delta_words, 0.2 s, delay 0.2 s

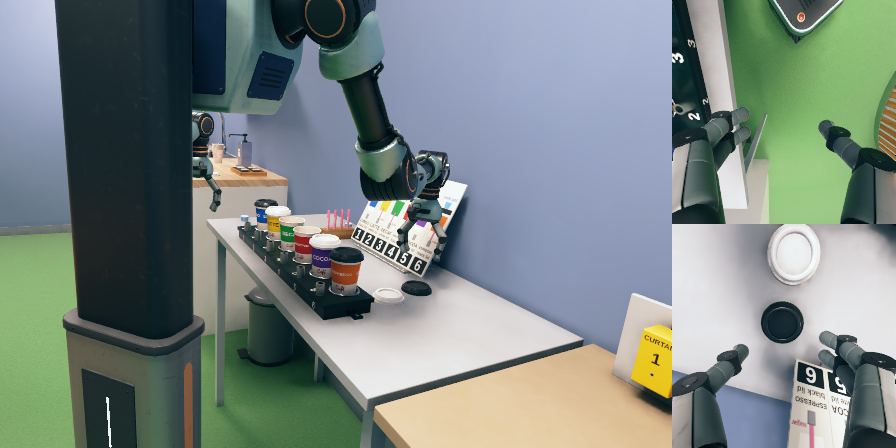R 253 348 1149, -1 100 0, -79 0 61, 78, tips 0 -48 145, 12 46 147, -12 47 147. L -387 297 1281, -1 100 0, -89 -1 -45, 76, tips 0 48 145, 12 -46 147, -12 -46 146. Base. Camera 459, 2 24 97, 100 -7 0

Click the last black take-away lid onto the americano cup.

R right 3 down 62 near 2 tipaway 0 open 1t500500500i500499500 L away 1 open 1t500500500i500501500m500499500 B500500500
